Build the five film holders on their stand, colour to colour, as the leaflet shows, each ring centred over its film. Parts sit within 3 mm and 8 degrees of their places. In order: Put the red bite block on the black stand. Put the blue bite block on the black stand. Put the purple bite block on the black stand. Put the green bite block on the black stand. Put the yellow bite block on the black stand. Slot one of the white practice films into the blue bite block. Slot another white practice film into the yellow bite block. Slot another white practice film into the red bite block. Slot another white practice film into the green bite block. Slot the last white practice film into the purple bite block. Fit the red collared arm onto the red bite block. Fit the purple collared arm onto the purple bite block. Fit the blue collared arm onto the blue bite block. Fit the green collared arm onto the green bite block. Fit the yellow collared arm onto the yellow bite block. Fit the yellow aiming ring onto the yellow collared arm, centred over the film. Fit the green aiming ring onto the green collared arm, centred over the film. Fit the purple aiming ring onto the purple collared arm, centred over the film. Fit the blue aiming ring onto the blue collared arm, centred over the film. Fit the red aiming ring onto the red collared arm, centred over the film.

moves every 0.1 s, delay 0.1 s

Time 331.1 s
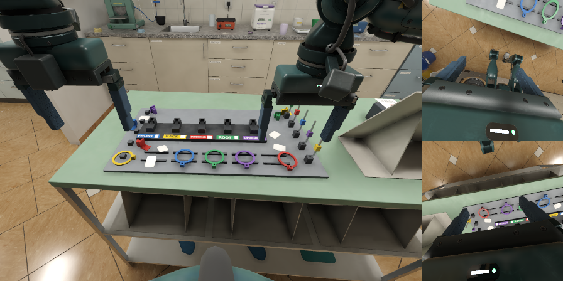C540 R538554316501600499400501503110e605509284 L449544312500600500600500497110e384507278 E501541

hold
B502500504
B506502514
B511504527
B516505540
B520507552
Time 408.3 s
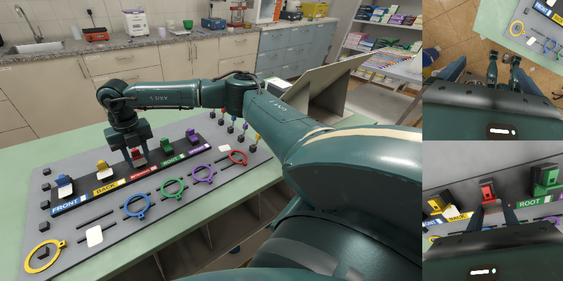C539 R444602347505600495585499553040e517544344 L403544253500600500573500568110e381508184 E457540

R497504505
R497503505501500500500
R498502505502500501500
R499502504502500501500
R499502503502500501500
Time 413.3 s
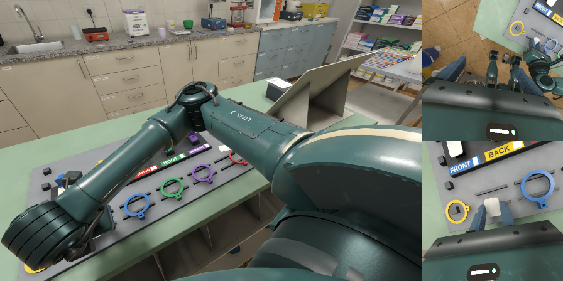C539 R433601300472587541587504549030e496543335 L403544253500600500573500568110e381508184 E457540

R524490544495499495500
R527494550493499494500
R528495552493499494500
R528495553494499494500
R528495553494498494500
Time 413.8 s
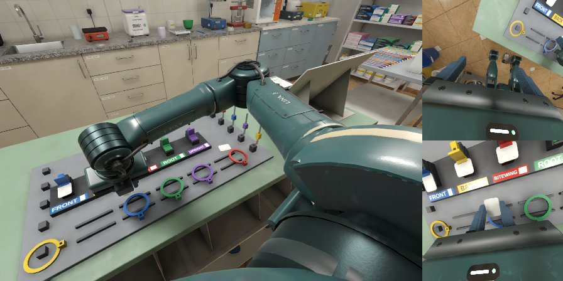C540 R446597324480593531586502551030e519538345 L403544253500600500573500568110e381508184 E457540

R529496552494498494500e544494505
R529495552493499494500e538493502
R526496548494499495500e530496500
R522499542495499496500e521498499 Le501499500
R517503531497499496500
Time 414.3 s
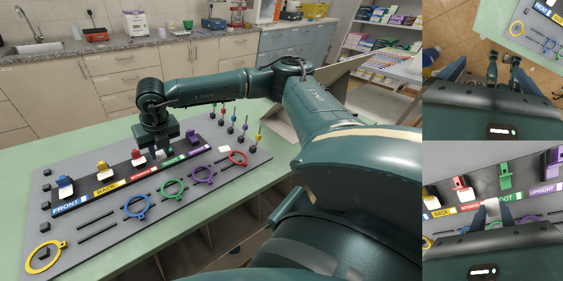C540 R463596354490598517585500553030e544536346 L403545253500600500573500568110e381508183 E457540

R510508518498499498500
R504509508
hold
hold
hold
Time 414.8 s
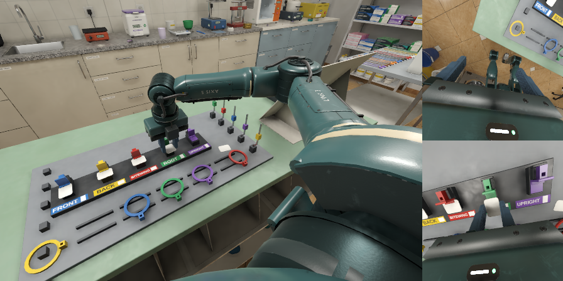C540 R466599359491599515584499554030e546537346 L403545253500600500573500568110e381507183 E457540

R500505500499500498500
R500509500498501497500
R500509500498501498500
R500507500
R500505500
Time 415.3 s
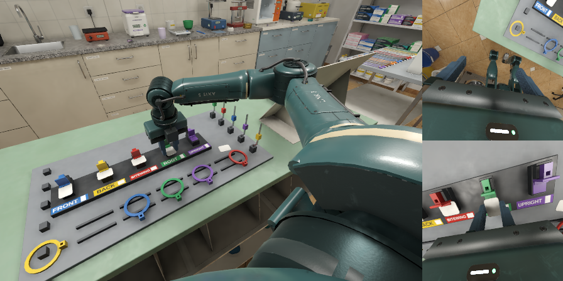C540 R466602359494599513585498553030e544538347 L403545253500600500573500568110e381507183 E457540

R500505500
hold
hold
R500503501
R499502502
R498502504
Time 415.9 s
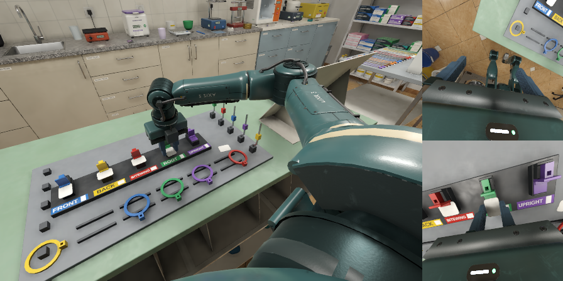C539 R466602359494599513585498553030e544538347 L403545253500600500573500568110e381507184 E457540

R497502505
R497502505501500501500
R498501504502500501500
R499501503502500501500
R499501503502500501500
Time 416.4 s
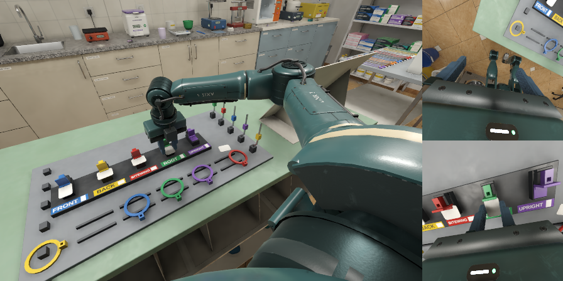C540 R465602361493599515585498553030e543539347 L403544253500600500573500568110e381507183 E457540

R499501502502500501500
hold
hold
R500501500499500500514
hold
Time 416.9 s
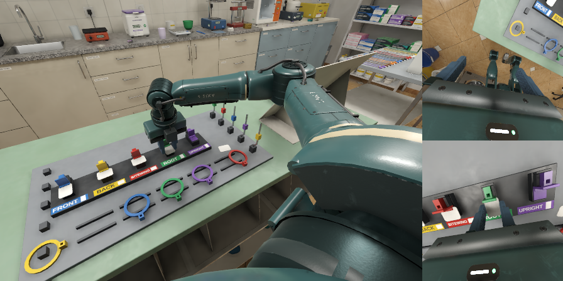C540 R464602362492598517585498553030e543539347 L403544253500600500573500568110e381507183 E457540

R500500500500500500500
hold
R500498500
R500491500
R502484501500498500500
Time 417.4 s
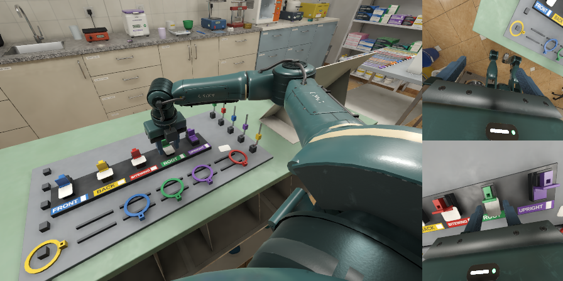C540 R464602362492598516585498553044e543539346 L403544253500600500573500568110e381507183 E457540

R510481502500491498500
R520483505500484496500
R532491507499475494500
R540499509498467493500
R545503510497463493500
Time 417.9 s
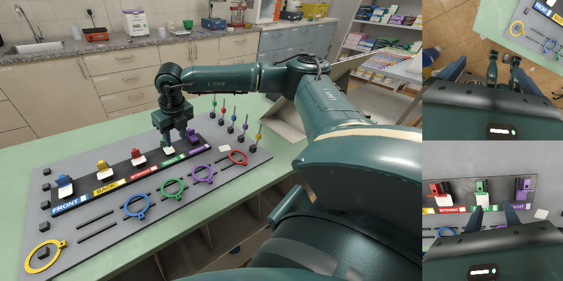C540 R475594364494599513564494577044e555536345 L403545253500600500573500568110e381507183 E457540

R547504510497461493500
R548504511497460494500
R546504511496461495500
R541505509496465496500
R534506507497471497500
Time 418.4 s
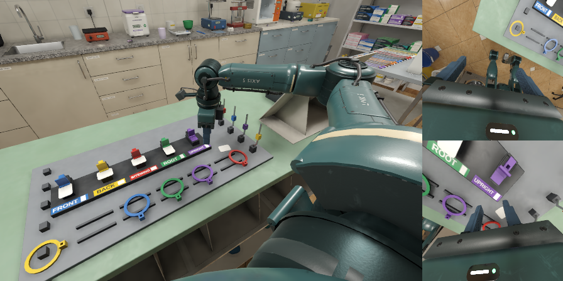C540 R501596370499600502496498600044e572537338 L403544253500600500573500568110e381507183 E457540

R523510505498481498500
R512512503499490498500
R504508502500496499500
R501503501500499500500
hold
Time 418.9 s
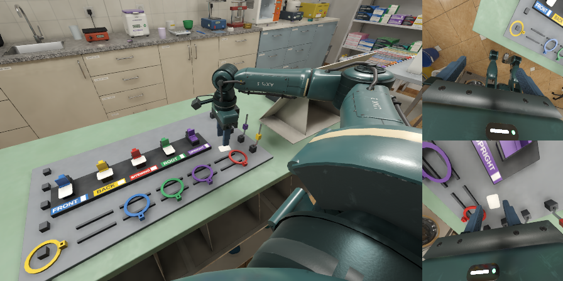C540 R510601372502600499470501595044e575538336 L403545253500600500573500568110e381507183 E457540

hold
R499507500
R499515500
R500519500
R500519500e498500502
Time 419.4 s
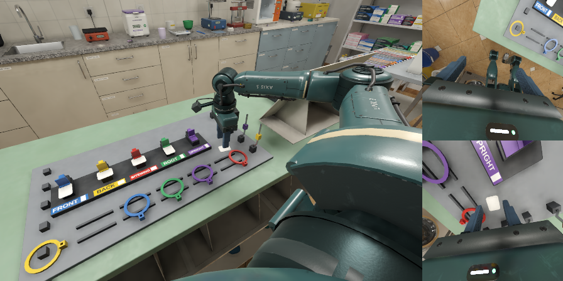C540 R510605372502600499470501596044e575539337 L403545253500600500573500568110e381507183 E457540

R500516500
R499510500
R500506499
hold
hold
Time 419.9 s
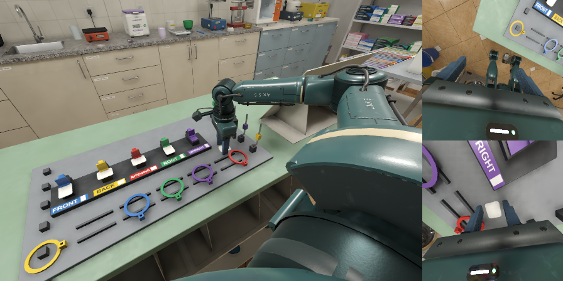C539 R510611372501600500470501596044e574539337 L403544253500600500573500568110e381507184 E457540

R500501500500500500460
R500501500500500500460
R500501500500500499460
hold
R500500500
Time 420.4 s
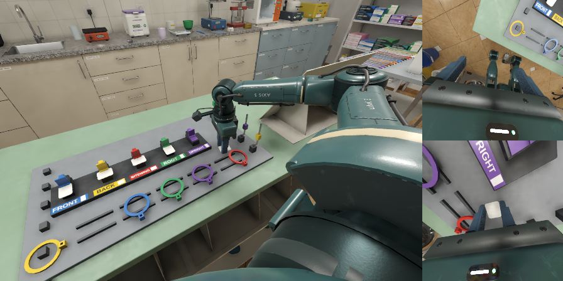C540 R510611371502600500470501595030e574539337 L403544253500600500573500568110e381507183 E457540

R500493500500501500500
R499484500500503500500
R494480501500510500500
R488480501500519500500
R482484502499528499500
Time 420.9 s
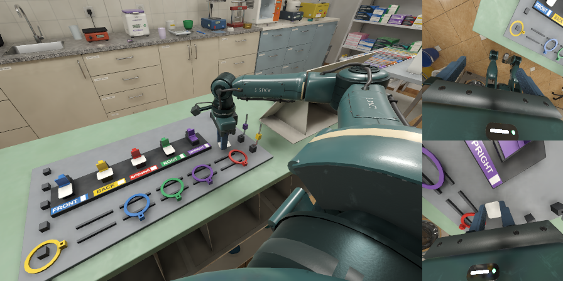C540 R509605372502600500478501597030e573538338 L403544253500600500573500568110e381507183 E457540

R478488502499534499500
R475490502500537499500
R475492502500539499500
R475493503500539499500e476495508 Le500500499
R476494503500537499500
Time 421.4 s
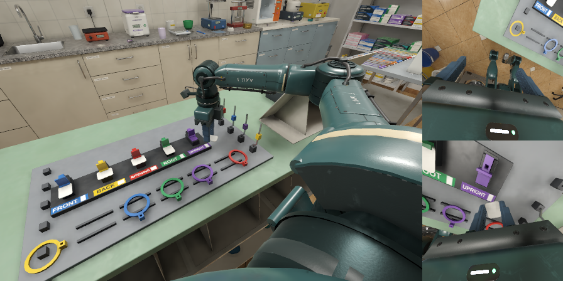C540 R496598373503600498541501591030e563537342 L403544253500600500573500568110e381507183 E457540

R480496502500531499500
R484500501500525499500
R489505501500517499500
R494508501500509500500
R498506501500504500500
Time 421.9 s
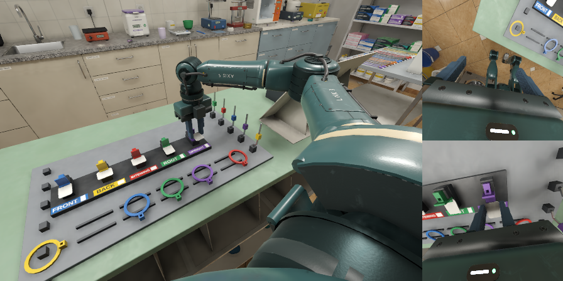C540 R486598374504600496583499556030e552536345 L403544253500600500573500568110e381507183 E457540

hold
hold
R500503499499500500500
R500506500
R500507500499500500500
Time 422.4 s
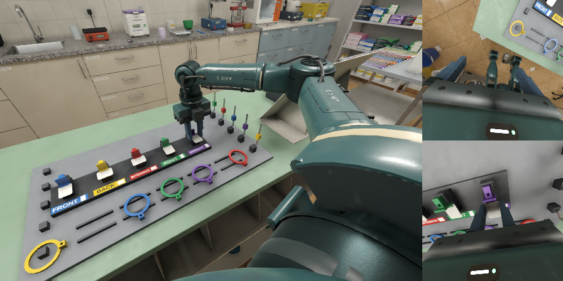C540 R486600374504600495584499554030e552537345 L403544253500600500573500568110e381507183 E457540

R500506500
R499505501
R498504502
R498503503
R498502505
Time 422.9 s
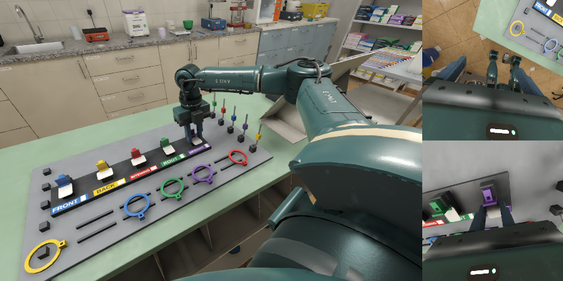C539 R485602375504600495584499554030e551538346 L403544253500600500573500568110e381507184 E457540

R498502505501500500500
R498501504502501501500
R498501503502500502500
R499500502502500502500
R499500501
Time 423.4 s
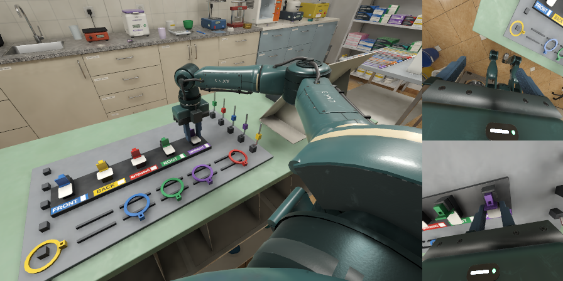C540 R484602376502600498584499554030e550538346 L403544253500600500573500568110e381507183 E457540

hold
hold
R500500501500500500511
hold
hold
hold
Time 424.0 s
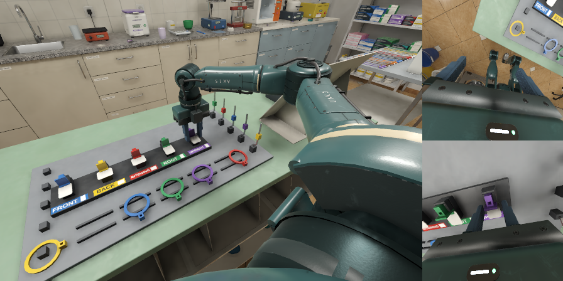C540 R484602377502600498584499554041e551538345 L403544253500600500573500568110e381507183 E457540

R500495499
R501486499
R503474496
R505464492
R511460497501500500500
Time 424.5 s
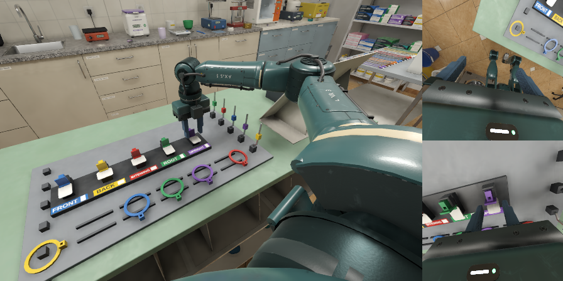C540 R485596376502600498584499554041e552536345 L403544253500600500573500568110e381507183 E457540

R519461509
R525467524e509488497
R530475537500500500500e507490497
R533481544501500500500e502492499
R534484548
